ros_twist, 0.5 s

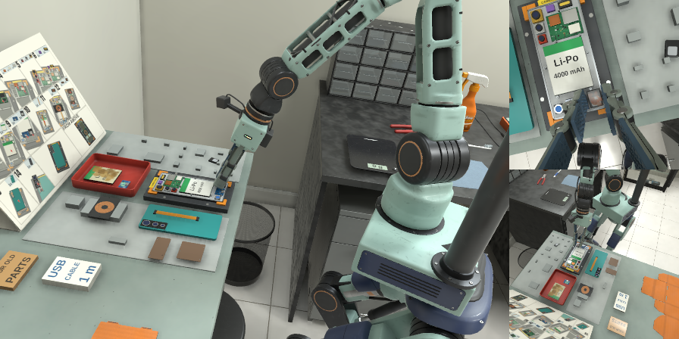R 450 105 864, 32 12 -94, 35 -94 0, 23. Base. Camera 51 847 1444, 33 -77 -55, -88 -46 11

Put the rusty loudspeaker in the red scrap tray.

twist: {linear: {x: 0.001, y: -0.001, z: -0.003}, angular: {x: 0.00, y: 0.00, z: -0.02}}
gripper: {position: 0.013}
cmd_vel: {linear: {x: 0.000, y: 0.000}, angular: {z: 0.000}}
